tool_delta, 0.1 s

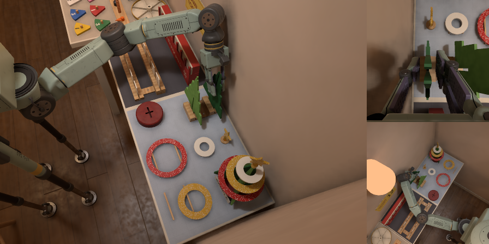R 156 713 507, 19 87 -46, -93 0 -37, 30. Base. Camera 859, 4 89 45, 100 -4 0

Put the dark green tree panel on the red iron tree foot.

R500500500500500500470 B500500500
